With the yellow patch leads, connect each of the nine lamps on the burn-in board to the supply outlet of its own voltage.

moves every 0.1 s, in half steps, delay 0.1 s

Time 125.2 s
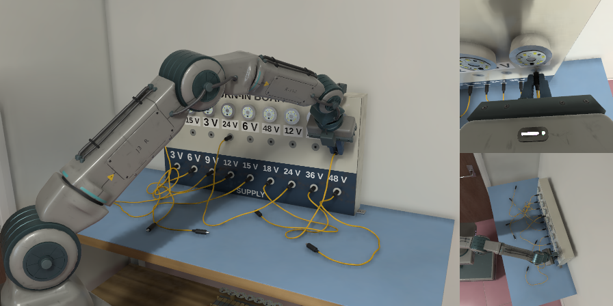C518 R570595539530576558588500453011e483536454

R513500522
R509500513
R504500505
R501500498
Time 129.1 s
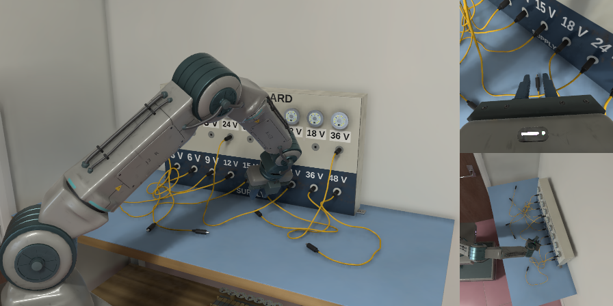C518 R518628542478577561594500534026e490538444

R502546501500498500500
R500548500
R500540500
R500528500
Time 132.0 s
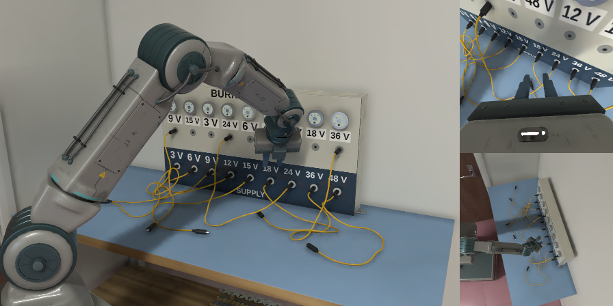C518 R526604539493576564599500511026e477525441

R464566504502470501500
R474578511498470499500
R488574510498478499500
R494562504
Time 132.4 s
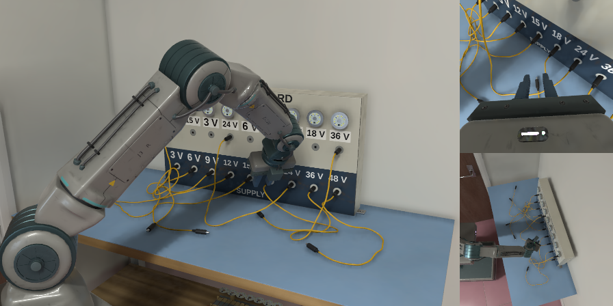C518 R520620540480576562595500531026e485532441

R497542501500496500500
R500524500
R500510500
hold
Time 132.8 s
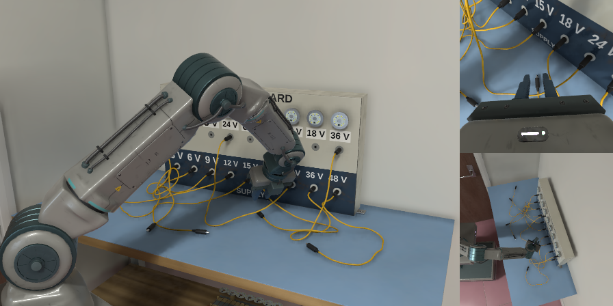C518 R520628540478576561594500535026e490538443

hold
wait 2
R500516500500502500500
R500534500
R500546500500502500500
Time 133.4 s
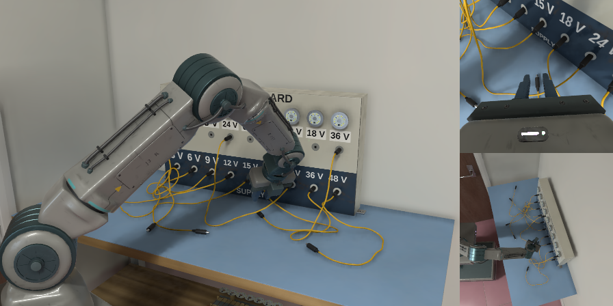C518 R519629540478576561594500534026e491538443

R500548500
R498540499
R501526498
R501512498
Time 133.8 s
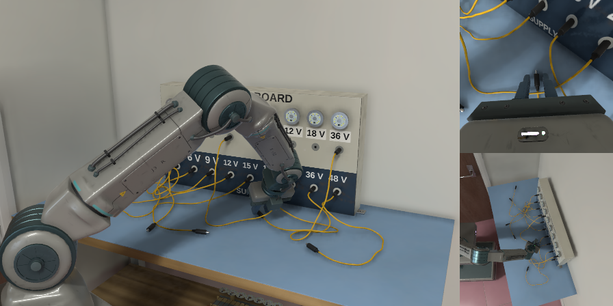C518 R519639540479576561594500533026e494544444

hold
hold
R500500500500500500474
hold
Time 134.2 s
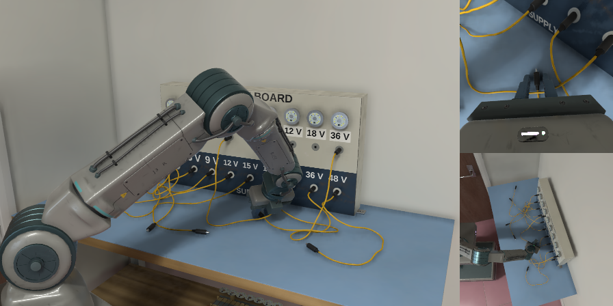C518 R519641540479576561594500533026e495545444

hold
hold
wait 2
R500470500500502500500
R503438499500504500500
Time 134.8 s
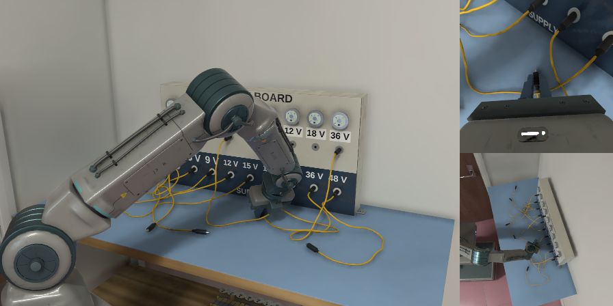C518 R519640540479576561594500533011e495545444

R504412497500510500500
R508400497499518502500
R513394497499524502500
R516394499500526500500
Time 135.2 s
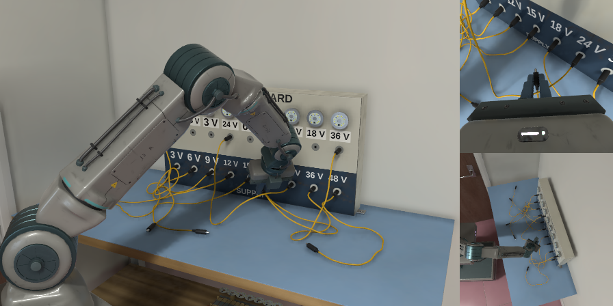C518 R521620540485576563597500523011e487534441

R523400503500530500500
R532412507500534500500
R542438510500536500500
R550464512501538498500
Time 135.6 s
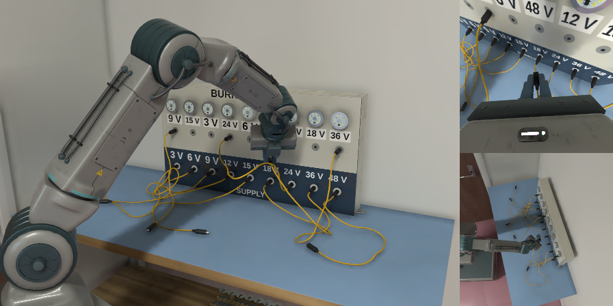C518 R527600541501576565600500499011e474523441

R559486508501538498500
R562498498500538500500
R565502482500536500500
R566498473498534499500
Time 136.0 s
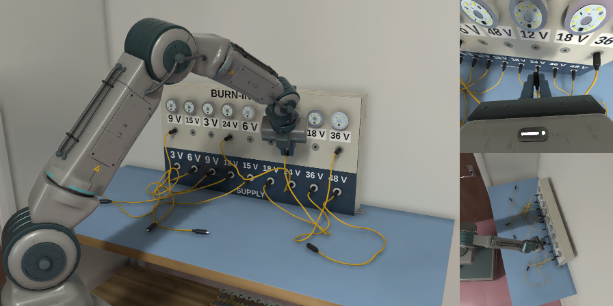C518 R540597541519576562596500471011e471522446

R558492483498528499500
R548492502498520499500
R530496511
R512500511500502500500
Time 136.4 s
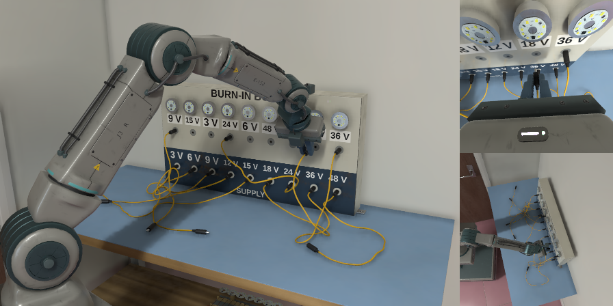C518 R551595539530577557589500454011e471524450

hold
hold
hold
hold
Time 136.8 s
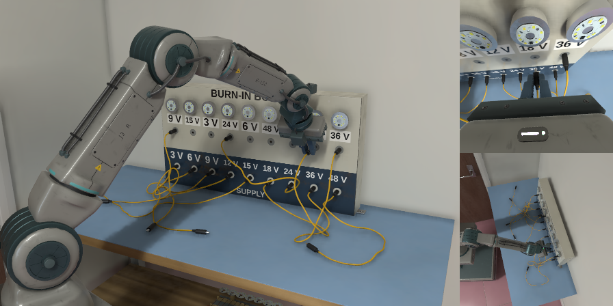C518 R552595540530577557589500453011e472525451

hold
hold
hold
R508498515500502500500
R515498528503504499500
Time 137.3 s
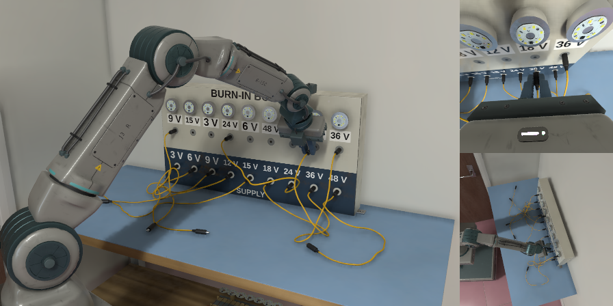C518 R552595540530577557588500453011e472525451

R515502528
R512500520
R511498519
R508500520
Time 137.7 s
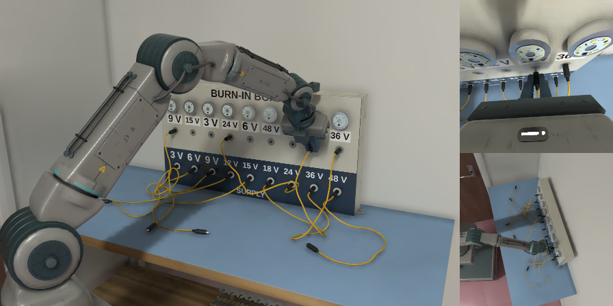C518 R555595546531576557588500452011e473528456

R507500513
hold
hold
hold
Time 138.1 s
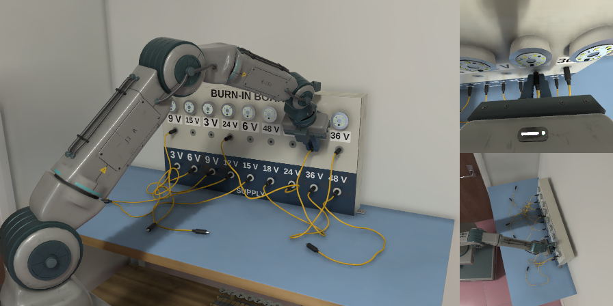C518 R556595547531576557588500452011e474530457

hold
hold
R508500515
R512500524
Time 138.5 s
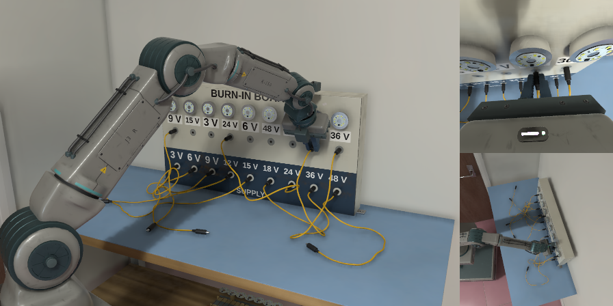C518 R556595547531576557588500452011e474530457

R512500524
R508500515
R504500506
R500500500
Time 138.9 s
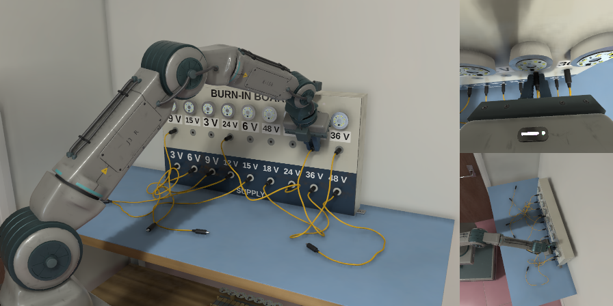C518 R557595548530577556588500452011e475532459

R499500497
hold
hold
R498500499500500500515
hold
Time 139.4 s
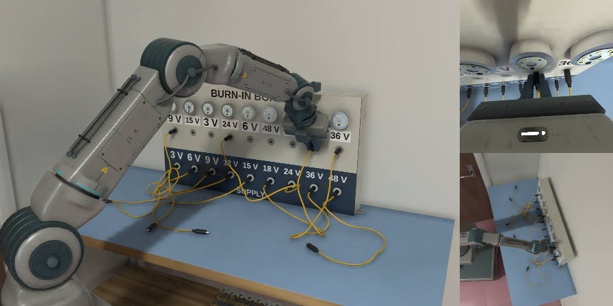C518 R557595548531576557588500452011e475530458

hold
hold
R496488491
R487466473
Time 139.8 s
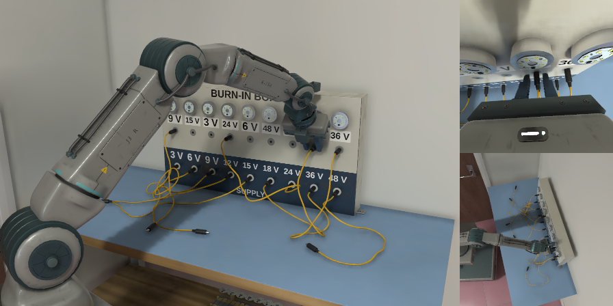C518 R556595548531576557588500452026e474530458

R478462446500494500500
R472480418497482501500
R469506403497474501500
R469522399499468502500e499474423
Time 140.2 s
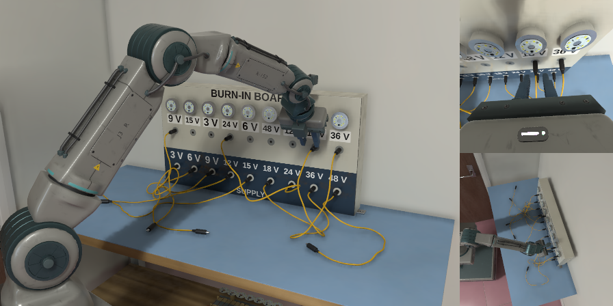C518 R552590537528576558590500457026e471523448

R470532400498464504500e507486429
R477538405496462503500
R483540415497462501500
R487542428499462502500
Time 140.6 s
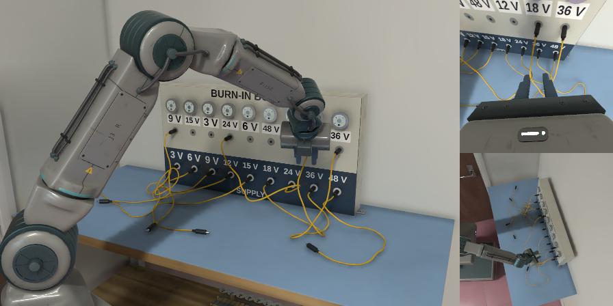C518 R546596515512577562598500481026e472519432

R495546444499462502500
R506546458499462502500
R509548469500462500500
R512548477500462500500
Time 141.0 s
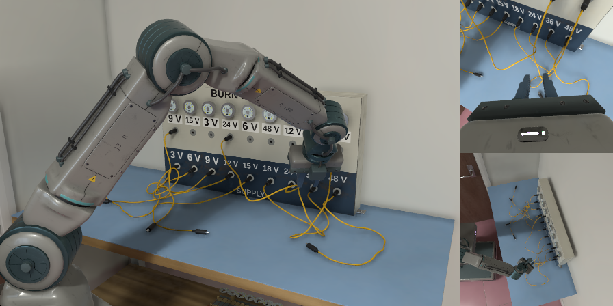C518 R545606502494578562600500510026e480524424

R511552474500462500500
R507558468502462501500
R502560465504468502500
R498560472504478502500
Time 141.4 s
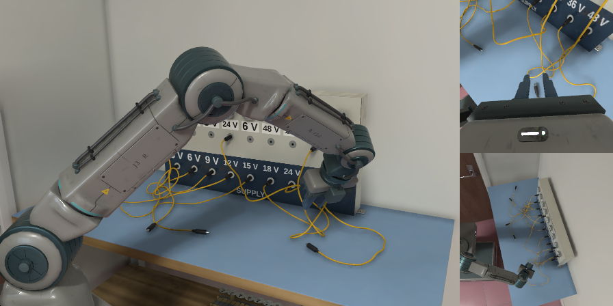C518 R547617496476578558592500538026e492535422

R495548484502488501500
R497528492
R499512497
hold
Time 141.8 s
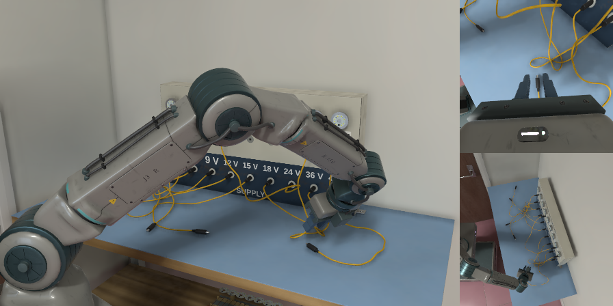C518 R547628492469576556588500548026e498542421

hold
hold
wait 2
R500516500
R500534500
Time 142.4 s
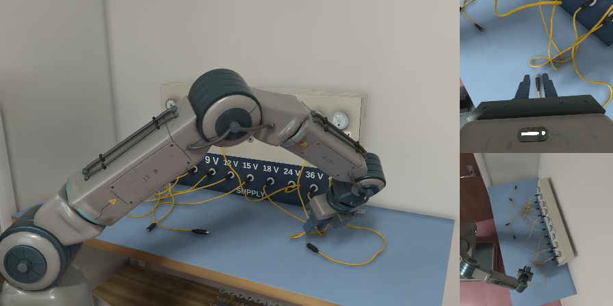C518 R547628492469577556588500548026e498542421

R502546501
R502546501
R500538500
R500526500
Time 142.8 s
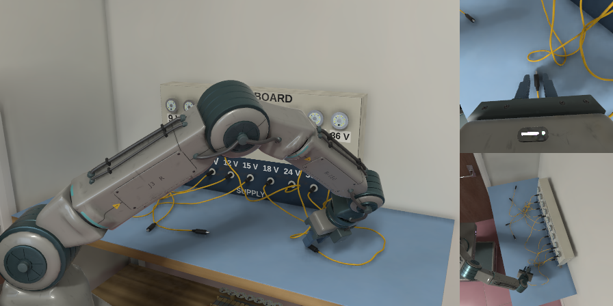C518 R547638492469576556588500548026e501547421

R498514499
hold
R500500500
R500500500500502500474
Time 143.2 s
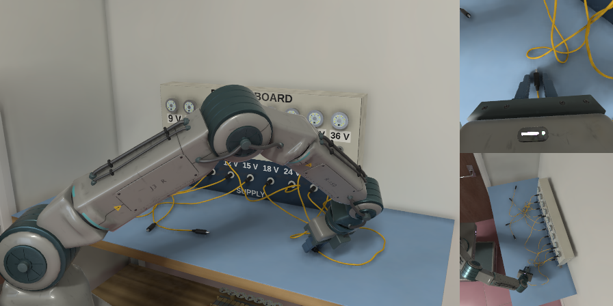C518 R547640492469576557588500548026e502548421

hold
R500500500500500500500
hold
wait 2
R498472504500502500500
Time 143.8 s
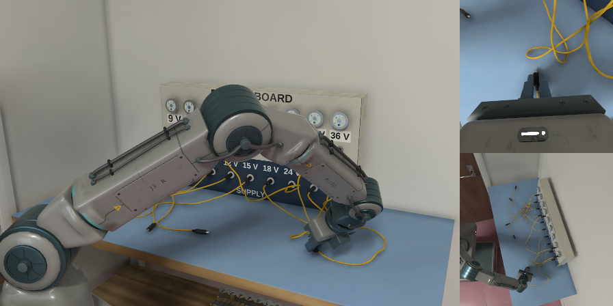C518 R547640492469576557588500548011e502548421

R495444509500506500500
R482428527500516500500
R470426545502528501500
R466430554502534501500
